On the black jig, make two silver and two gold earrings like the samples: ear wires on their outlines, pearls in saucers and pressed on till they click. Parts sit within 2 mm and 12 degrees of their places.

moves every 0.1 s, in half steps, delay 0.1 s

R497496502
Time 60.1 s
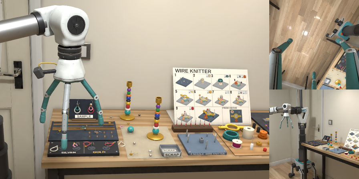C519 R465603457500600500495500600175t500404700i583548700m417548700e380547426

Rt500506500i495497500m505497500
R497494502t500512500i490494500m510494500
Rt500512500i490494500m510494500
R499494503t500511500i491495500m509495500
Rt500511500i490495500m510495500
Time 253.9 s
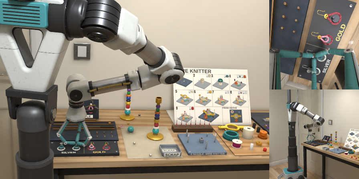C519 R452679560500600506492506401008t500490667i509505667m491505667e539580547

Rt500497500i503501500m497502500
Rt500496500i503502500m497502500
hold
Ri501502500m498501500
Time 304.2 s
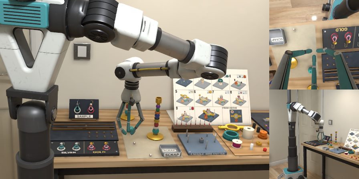C519 R507662574500600500410500544016t500485699i513507699m488507699e568563512

R508504502t500499501i502501501m497501501
R509504504
R509504504m497502501
R509504504t500499500
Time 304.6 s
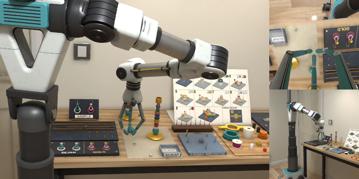C519 R509663575500600500410500544016t500486700i512507699m488507699e568562511

R508502502
R508502502
R508504502
R508504502
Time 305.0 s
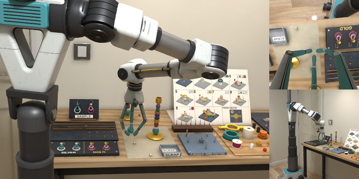C519 R510664575500600500410500544018t500485700i513508699m487508699e568562511

R508504502e503490498
R507504503
R505506501
R505508501
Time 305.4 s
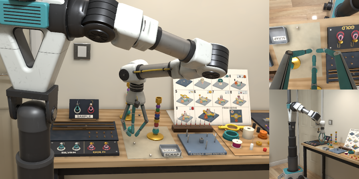C519 R512665576500600500410500544018t500485700i513508699m487508699e569561511

R505508501
R505508501
R503508501
R503508501
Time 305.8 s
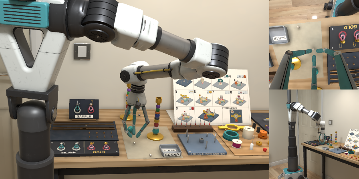C519 R513667576500600500410500544018t500485700i513508699m487508699e568562511

R502508499
R502510499
R501510497
R499510498
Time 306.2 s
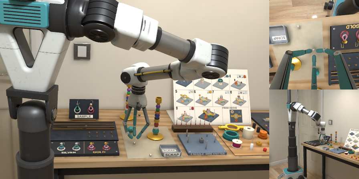C519 R514668577500600500410500544018t500485700i513508699m487508699e568562511

R499510498
R499510498
R499508498
hold
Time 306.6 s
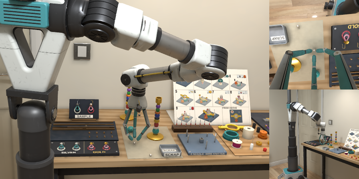C519 R514670577500600500410500544018t500485700i513508699m487508699e568563511

hold
hold
R497498499
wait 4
R497496499
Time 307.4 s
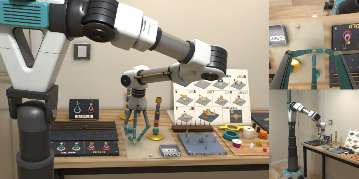C519 R514671577500600500410500544018t500485700i513508699m487508699e568563511

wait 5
R498508497
R498518497
R497526495
R498528497
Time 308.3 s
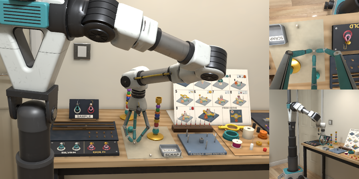C519 R514673577500600500410500544018t500485700i513508699m487508699e568564511

hold
hold
hold
Rt500503500i498499500m502499500
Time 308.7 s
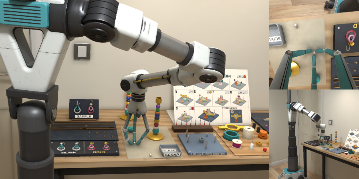C519 R514676576500600500410500544018t500485700i513508699m487508699e567565512

Rt500505500i496498500m504498500
R497500499t500505500
Rt500505500i496498500m504498500
Rt500505500i496498500m504497500
Rt500501500i499499500m501499500
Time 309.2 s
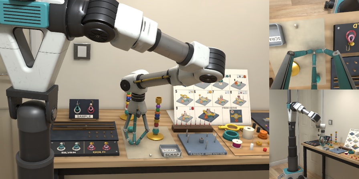C519 R514676576500600500410500544010t500489700i510506700m490506700e567566512

Rt500503498i496498498m504498498
hold
hold
Rm503498499
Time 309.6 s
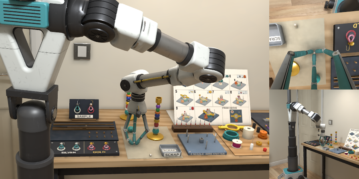C519 R514676577500600500410500544009t500490699i510506699m491506699e567566512

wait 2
R499484498
R493468497
R468452489
R434446479500502500500
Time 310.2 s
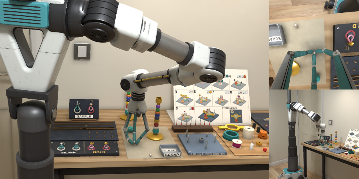C519 R514674577500600500410500544009t500490699i510506699m490506699e567565512

R396446467500504500500
R369448460500506500500
R348458453499508498500e465544551
R343468452499508498500
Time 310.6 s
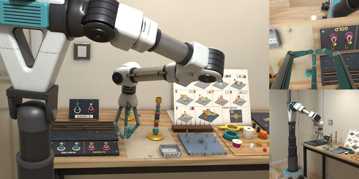C519 R501666573500600500411500546009t500490699i510506699m490506699e566567514

R345482451500508500500
R357496455500506500500
R390516463
R427530476
